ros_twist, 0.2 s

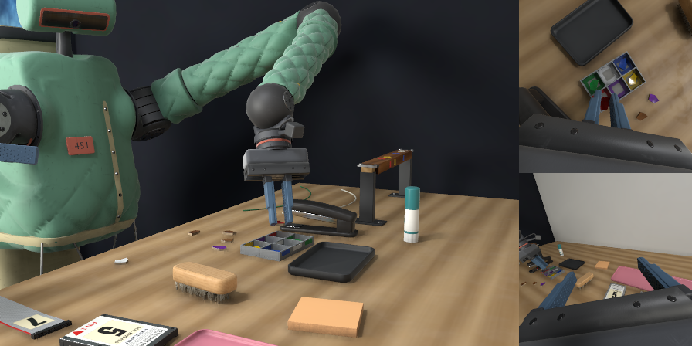R 644 -537 201, 84 53 -9, 54 -83 17, 110. L 714 -75 46, 28 -29 -91, -72 -69 0, 17. Camera 1185 -866 258, -54 83 -14, 84 54 -1

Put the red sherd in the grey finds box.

right_twist: {linear: {x: -0.001, y: -0.001, z: 0.000}, angular: {x: 0.00, y: 0.00, z: 0.00}}
right_gripper: {position: 0.110}
left_twist: {linear: {x: 0.000, y: 0.000, z: -0.012}, angular: {x: 0.00, y: 0.00, z: 0.00}}
left_gripper: {position: 0.014}
